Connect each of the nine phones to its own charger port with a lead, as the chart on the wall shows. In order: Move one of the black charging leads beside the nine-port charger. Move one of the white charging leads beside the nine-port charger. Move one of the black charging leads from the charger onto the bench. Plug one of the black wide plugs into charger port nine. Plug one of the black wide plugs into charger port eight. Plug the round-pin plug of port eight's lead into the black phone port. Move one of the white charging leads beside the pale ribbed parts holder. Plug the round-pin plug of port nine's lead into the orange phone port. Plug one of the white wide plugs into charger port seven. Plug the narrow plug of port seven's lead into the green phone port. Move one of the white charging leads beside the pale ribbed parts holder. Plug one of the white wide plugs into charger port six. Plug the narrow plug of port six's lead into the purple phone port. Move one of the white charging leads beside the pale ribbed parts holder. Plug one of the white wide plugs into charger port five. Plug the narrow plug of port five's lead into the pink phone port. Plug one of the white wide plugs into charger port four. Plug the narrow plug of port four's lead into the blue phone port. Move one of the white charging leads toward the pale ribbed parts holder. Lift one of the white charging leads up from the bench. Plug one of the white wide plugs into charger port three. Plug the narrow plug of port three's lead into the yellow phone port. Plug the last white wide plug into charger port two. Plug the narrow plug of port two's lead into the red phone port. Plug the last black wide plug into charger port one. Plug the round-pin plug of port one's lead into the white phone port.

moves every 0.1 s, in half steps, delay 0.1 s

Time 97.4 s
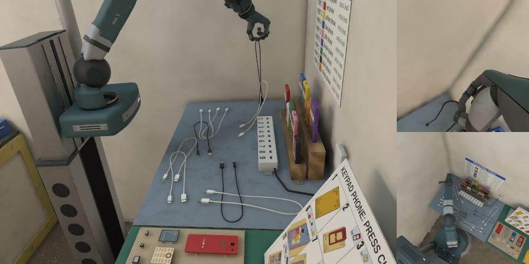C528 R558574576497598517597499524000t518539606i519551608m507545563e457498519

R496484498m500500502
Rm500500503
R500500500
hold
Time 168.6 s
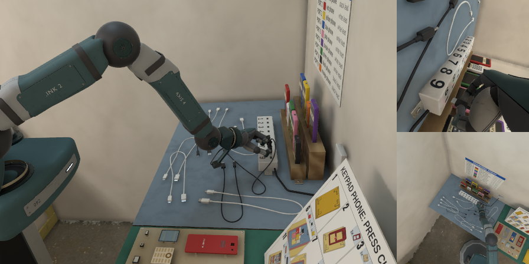C528 R549637465585549479528492596003t517533606i518559609m507545563e456536427

R501504503476490501500
R500504504469486502500
R500504504467486502500
R498504506467484502500
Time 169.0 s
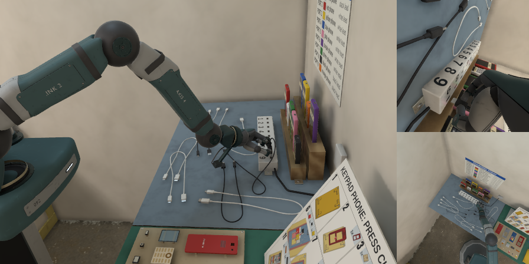C528 R549637466586546477523506597003t517533606i518559609m507545563e455535427

R498504504471486501500
R499502502482492501500
hold
hold
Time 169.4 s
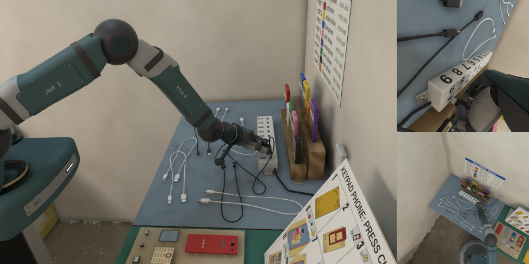C528 R549638466588542477513525596003t517533606i518559609m507545563e455534428

R498502499
R498506499t501519489
R498508499
R500508500
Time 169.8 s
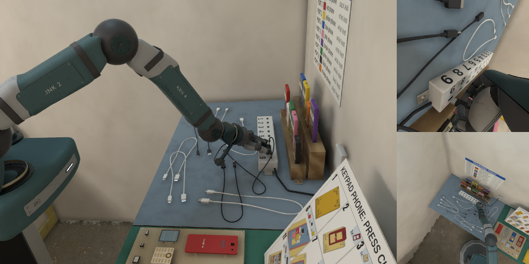C528 R549639466587543477513525596003t517533606i518559609m507545563e455534428

R500508500
R498508499
hold
hold
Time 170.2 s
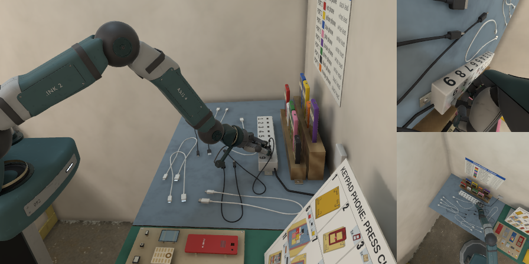C528 R549640466587543477513525596003t515534606i518559609m507545563e455536428

R500502500
hold
R500500500
R500496500
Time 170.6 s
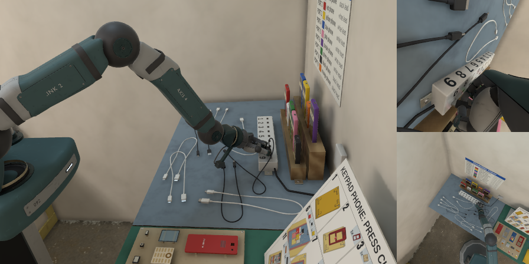C528 R549640466587543477513525596003t515534606i518559609m507545563e455536428

R500492500
R499490502
R499492502500500500500
R499498502
